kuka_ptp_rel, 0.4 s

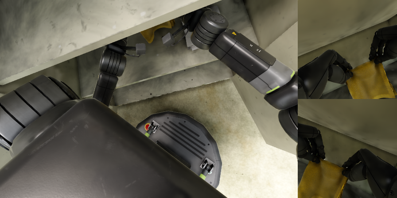R joints 78 -4 -79 79 -5 -17 67, 549 317 591, 18 72 -67, 48 53 70, 3, tips 16 37 125, 24 54 127, 3 55 127, -12 47 122, -28 49 109. L joints -6 13 17 140 -26 -35 59, 477 388 592, 71 18 -68, -53 -49 -69, 3, tips 16 -35 125, 22 -52 126, 3 -52 127, -12 -46 120, -27 -49 109. Torso joints 20. Camera 267 42 1001, -6 30 -95, 53 -80 -29

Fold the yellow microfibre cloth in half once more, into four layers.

R: PTP_REL {A1 0.07, A2 -0.05, A3 0.22, A4 0.08, A5 0.73, A6 -0.11, A7 -0.79}
R: GRIP(0.0)
L: PTP_REL {A1 0.02, A2 0.04, A3 0.14, A4 -0.09, A5 -0.48, A6 0.44, A7 0.35}
L: GRIP(0.0)
